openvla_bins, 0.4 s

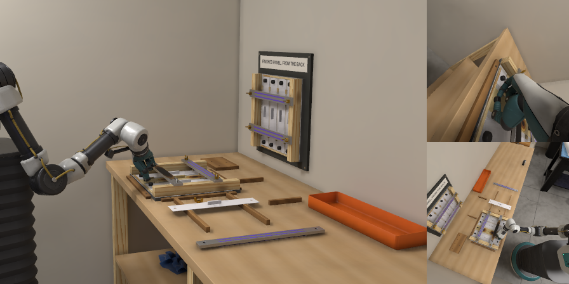R -235 140 1985, 34 90 27, -29 -18 94, 3, tips 17 34 106, 18 59 108, 7 45 63, -10 43 56, -22 42 51. Base. Camera 509, 1 -98 -18

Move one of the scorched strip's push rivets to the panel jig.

128 123 127 128 128 128 0 128 128 128 128 128 128 128 128 128 128 128 128 128 128 128 128 128 128
